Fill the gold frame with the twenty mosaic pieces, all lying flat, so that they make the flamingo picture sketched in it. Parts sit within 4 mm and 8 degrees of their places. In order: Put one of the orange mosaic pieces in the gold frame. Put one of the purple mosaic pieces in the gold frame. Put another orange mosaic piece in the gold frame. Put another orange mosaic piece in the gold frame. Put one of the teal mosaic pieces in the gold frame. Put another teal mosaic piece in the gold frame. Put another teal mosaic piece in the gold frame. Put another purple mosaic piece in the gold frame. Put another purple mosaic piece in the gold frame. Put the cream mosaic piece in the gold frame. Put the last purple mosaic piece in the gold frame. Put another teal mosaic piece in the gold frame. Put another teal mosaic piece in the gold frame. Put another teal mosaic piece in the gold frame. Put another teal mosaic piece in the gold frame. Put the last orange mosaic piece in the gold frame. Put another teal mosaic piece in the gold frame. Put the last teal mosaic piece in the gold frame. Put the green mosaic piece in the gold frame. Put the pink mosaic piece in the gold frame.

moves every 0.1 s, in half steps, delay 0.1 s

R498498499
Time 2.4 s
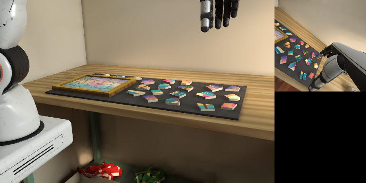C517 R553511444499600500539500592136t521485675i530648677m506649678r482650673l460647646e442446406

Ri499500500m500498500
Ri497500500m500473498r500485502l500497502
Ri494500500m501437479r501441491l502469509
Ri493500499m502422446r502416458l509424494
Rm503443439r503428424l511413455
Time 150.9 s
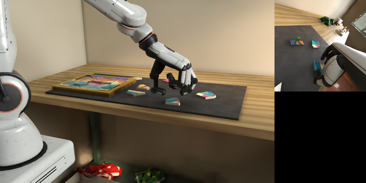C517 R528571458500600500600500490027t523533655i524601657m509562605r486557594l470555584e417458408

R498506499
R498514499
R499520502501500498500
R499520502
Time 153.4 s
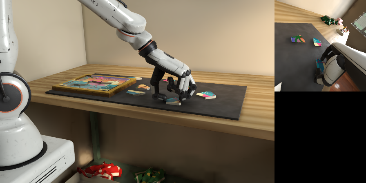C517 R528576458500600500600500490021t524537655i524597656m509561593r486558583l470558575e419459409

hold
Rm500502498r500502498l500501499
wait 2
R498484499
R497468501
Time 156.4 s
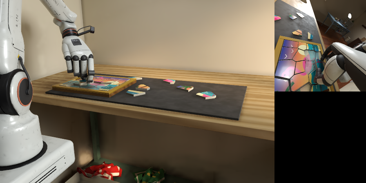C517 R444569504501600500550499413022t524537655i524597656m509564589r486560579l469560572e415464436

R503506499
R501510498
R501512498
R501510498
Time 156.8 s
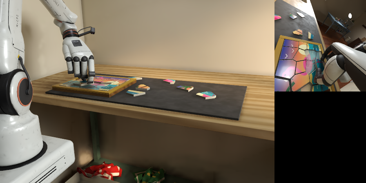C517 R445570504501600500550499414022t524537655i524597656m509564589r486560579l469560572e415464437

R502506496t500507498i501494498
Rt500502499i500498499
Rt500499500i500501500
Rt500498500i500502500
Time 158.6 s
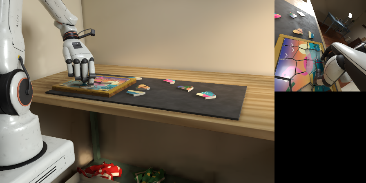C517 R445572504501600500550499414026t524533655i524600656m509562605r486558594l470555585e415464437

R503484499
R509482504500502500500
R517484510t500504500i500497500
R533490524500504500500t500503500i500499500
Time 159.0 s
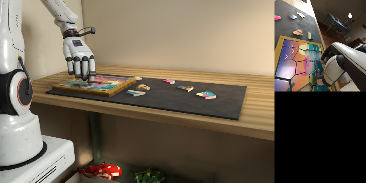C517 R445570504501600500550499414026t524533655i524600656m509562605r486557594l470555585e415464437

R548498535500504500500t500505499i501496499m500500498r500500498l500501498
R564500547500506500500t499500500i500499500m499500500r499500500l500501500
R574500556500506500500t499502499i500497499m500500499r500500499l500500499
R579500558501508498500t500500501i500499501m500500501r500500501l500499501
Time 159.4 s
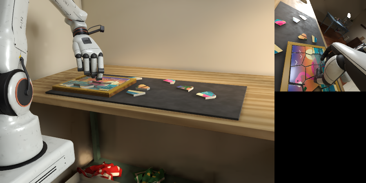C517 R455568512500600499547499412020t524538654i524596656m509562604r486557593l470556584e419468444

R579500558503508499500t500501500i500498500
R578498560503506499500t501504499i501495499m500500497r500500497l501501497
R578498560503506499500t500501500i500499500m500500501r500500501l501500500
R577498557503506499500i500501500r500500501
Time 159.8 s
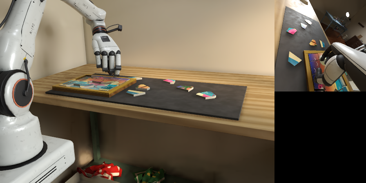C517 R470568524500600499542499409019t524538654i524595656m509562605r486557593l469555584e427477458

R575498556503506499500t500498501
R567498550503506497500l500500501
R555502543503506497500
R539508529
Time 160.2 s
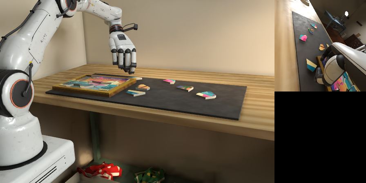C517 R488568537499600499537499407019t524538655i524595656m509562605r486557594l470555584e436492471

R523514517
R509508509503500499500
hold
hold
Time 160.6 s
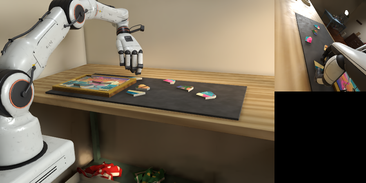C517 R494570542500600499535499406019t524538655i524595656m509562606r486557594l470555585e440500475

hold
hold
hold
R499506497
R499514497
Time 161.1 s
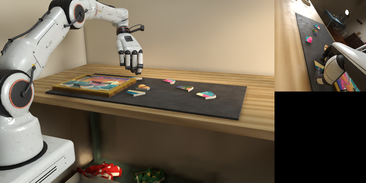C517 R494570542500600500535500406019t524538655i524595656m509562606r486557594l470555585e440500475

R501520498
R500520500
R501514498
R499508497
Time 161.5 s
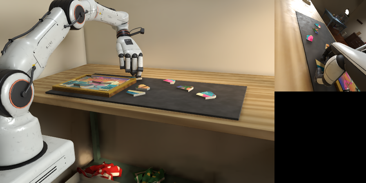C517 R494575542500600500535500406019t524538655i524595656m509562606r486557594l470555585e440501476

hold
hold
hold
Rt500506500i500495500
hold
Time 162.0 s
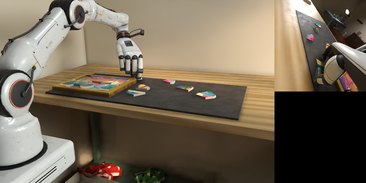C517 R494576542500600500535500406019t524538655i524595656m509562606r486557594l470555585e440501476

hold
Rt500497500i500499500
Rt501500499i501497499m500500499r500500499l500500499
Rt501504498i501494498m500500496r500500496l501500496
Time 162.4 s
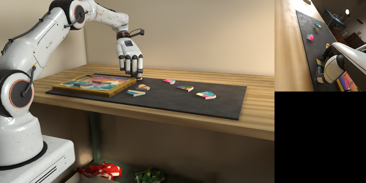C517 R494576542500600500535500406014t524541655i524592657m509562605r486557594l470555585e440501476

Rt501508497i501491497m500499495
Ri501492497m500500495r500500496l501501496
Rt500509497m500500495r500500496l501501496
Rm500500495r499500496
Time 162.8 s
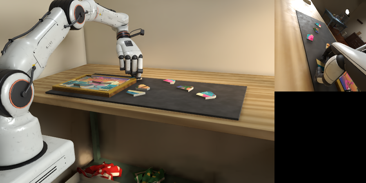C517 R494576542500600500535500406014t524541655i525591656m509561600r486557589l470556580e440501476

Rm500500496r499501496l501501497
Rt501509497m500500496r500501496l500501497
Rm500500496r500501496l500501497
R501490498m500500496r500501496l500501497
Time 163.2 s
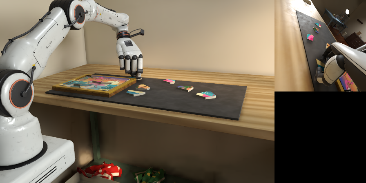C517 R494576542500600500535500406014t524541655i525591657m509561594r486558584l470557576e440501476

R501476498
R494466493500502500500i502491497m500502498r499501497l500501498
R482464485500506500500
R463474474500514500500m500502498r499502498l500501499
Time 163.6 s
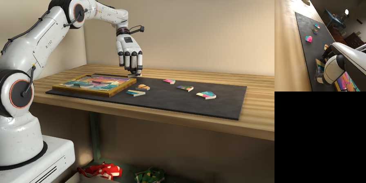C517 R493571541500600500534500406014t524541655i525591657m509562591r486559581l469558573e440500475

R441486460500524500500
R418496445500532500500
R400498430499540502500
R388500422497544501500
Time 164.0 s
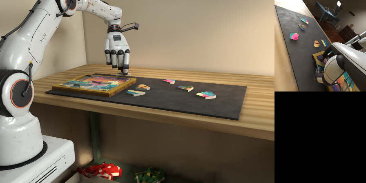C517 R479568533501600501515501401015t524541655i525590657m509564589r485560579l469559572e435490469

R385498421497544501500
R383498420498546504500
R386494422498546505500
R397494427498542505500
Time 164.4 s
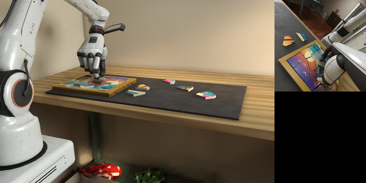C517 R457568518502600501486502401015t524541655i525590657m509564589r485560579l469559572e427475455

R410494437498536504500
R432498451498528504500
R455504468498518504500
R475506482498510504500
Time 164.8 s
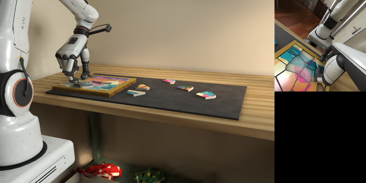C517 R437568505502600501460502408015t524541655i525590657m509564589r485560579l469559572e422467443

hold
hold
hold
R501504498499500502500
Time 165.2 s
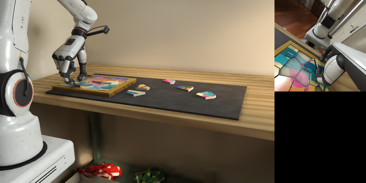C517 R434568503501600500456501410015t524541655i525590657m509564589r485560579l469559572e421467441

R501508498497502501500
R501510498
R501510498
R499508497
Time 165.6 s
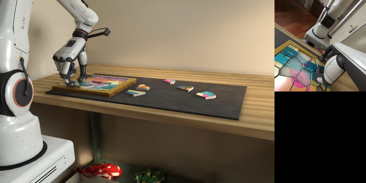C517 R434570503500600499455499411015t524541655i525590657m509564589r485560579l469559572e422467443

R499506497t501507497i501494497
Rt500502499i500498499
Rt500499500i500501500
Rt500498500
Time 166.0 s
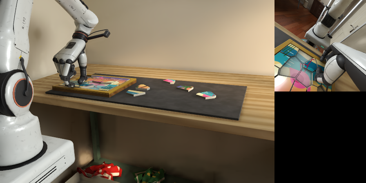C517 R434572503500600499455499411015t525541655i525590657m509564589r485560579l469559572e422467443

Rt500498500i500502500
Rt500499500i500503500m500499505r500499502l501498503
Ri499502500m500499508r500499505l500499505
Rm500499508r501496507l501497508
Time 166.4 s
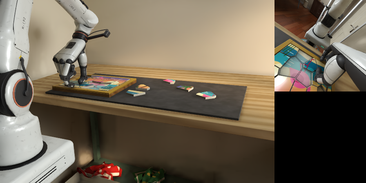C517 R434572503500600499455499411017t524539655i525593657m509563592r486559581l469558574e422467443

Rt500501500m500500509r500498509l501498507
Rm500500508r500499506l500500504
Rm500499507r500501505l500500502
Rr500500503l501500502
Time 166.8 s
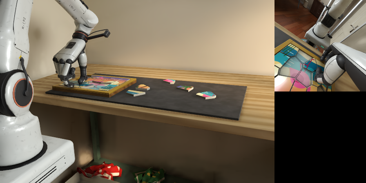C517 R434572503500600499455499411016t525540655i524593657m509562603r486557590l469557581e422467443

Rr500500503l501500502
R501498498l501500502
R501490498l500499502
R503484499
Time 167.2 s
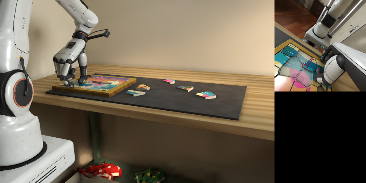C517 R434572503500600499455499411016t525540655i524593657m509561605r486557593l470556584e422467443

R509482500
R522484499500496500500t499497499i499502499l501500500
R545490498500494500500t499492500i499508499
R564496501500492500500t498490503i498509503
